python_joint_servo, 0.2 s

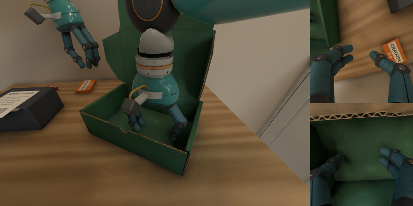R joints 89 21 -83 92 77 -80 13, 390 59 22, 2 -1 -100, 23 97 0, 73, tips 0 -46 146, 12 45 146, -12 45 146. L joints 73 68 -56 84 96 -88 -72, 515 304 132, -4 -18 -98, 23 96 -18, 33, tips 0 25 145, 12 -24 146, -12 -24 147. Torso joints 472. Base. Head 12 35. Camera 194 18 240, 80 17 -57, 21 -98 0
right.servo_j([1.545, 0.369, -1.441, 1.604, 1.346, -1.400, 0.234])
right.gripper.move(0.073)
right.move_thumb(0.000, -0.046, 0.146)
right.move_index(0.012, 0.045, 0.146)
right.move_middle(-0.012, 0.045, 0.146)
left.servo_j([1.282, 1.185, -0.984, 1.472, 1.681, -1.532, -1.258])
left.gripper.move(0.033)
left.move_thumb(0.000, 0.025, 0.145)
left.move_index(0.012, -0.024, 0.146)
left.move_middle(-0.012, -0.024, 0.147)
torso.move(0.472)
base.move(0.000, 0.000, 0.000)
head.move(0.208, 0.610)

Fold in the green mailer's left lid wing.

right.servo_j([1.530, 0.361, -1.451, 1.589, 1.332, -1.388, 0.228])
right.move_index(0.012, 0.045, 0.147)
right.move_middle(-0.012, 0.045, 0.147)
left.servo_j([1.363, 1.049, -1.004, 1.229, 1.642, -1.579, -1.352])
left.gripper.move(0.032)
left.move_index(0.012, -0.025, 0.146)
